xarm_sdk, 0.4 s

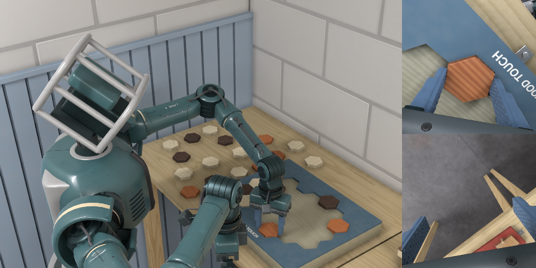R 331 -252 264, 0 0 -100, 0 100 0, 110. L 484 119 62, 0 1 -100, -87 49 1, 57. Base. Camera 274 -1179 1153, 2 86 -51, 100 -4 -4
right.set_servo_cartesian([330.5, -251.9, 264.2, 180.0, 0.0, 180.0])
right.set_gripper_position(850)
left.set_servo_cartesian([484.2, 118.8, 62.3, 179.6, 0.6, -119.6])
left.set_gripper_position(442)
base.move(0.0, 0.0, 0.0)

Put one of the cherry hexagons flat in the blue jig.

left.set_servo_cartesian([483.9, 118.6, 59.5, 179.6, 0.6, -119.6])
left.set_gripper_position(558)
